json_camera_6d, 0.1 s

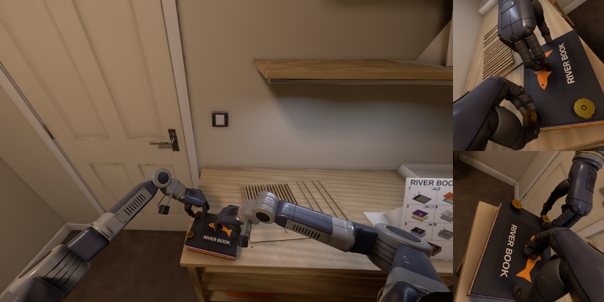R 5 308 609, 0 82 57, -89 -27 37, 51, tips 15 14 124, 23 79 125, 6 80 125, -10 40 66, -22 39 59. L -120 265 665, -1 82 57, -99 8 -12, 18, tips 15 -31 124, 23 -65 125, 6 -64 125, -10 -42 56, -22 -42 51. Base. Camera 666, 0 -82 -57
{"right": {"position": [0.005, 0.308, 0.609], "rotation": [-0.457, 0.509, -0.729, -0.889, -0.266, 0.372], "gripper": 0.051, "thumb": [0.015, 0.014, 0.124], "index": [0.023, 0.079, 0.125], "middle": [0.006, 0.080, 0.125], "ring": [-0.010, 0.040, 0.066], "little": [-0.022, 0.039, 0.059]}, "left": {"position": [-0.120, 0.265, 0.665], "rotation": [0.143, 0.562, -0.815, -0.990, 0.076, -0.121], "gripper": 0.018, "thumb": [0.015, -0.031, 0.124], "index": [0.023, -0.065, 0.125], "middle": [0.006, -0.064, 0.125], "ring": [-0.010, -0.042, 0.056], "little": [-0.022, -0.042, 0.051]}, "base": [0.000, 0.000, 0.000]}

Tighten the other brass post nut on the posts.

{"right": {"position": [0.006, 0.315, 0.613], "rotation": [-0.458, 0.507, -0.730, -0.889, -0.262, 0.375], "gripper": 0.054, "thumb": [0.015, 0.012, 0.125], "index": [0.023, 0.079, 0.125], "middle": [0.007, 0.084, 0.127], "ring": [-0.010, 0.040, 0.066], "little": [-0.021, 0.039, 0.059]}, "left": {"position": [-0.119, 0.264, 0.666], "rotation": [-0.209, 0.555, -0.805, -0.978, -0.117, 0.173], "gripper": 0.003, "thumb": [0.014, -0.039, 0.122], "index": [0.023, -0.060, 0.124], "middle": [0.006, -0.058, 0.123], "ring": [-0.010, -0.043, 0.056], "little": [-0.022, -0.042, 0.051]}, "base": [0.000, 0.000, 0.000]}
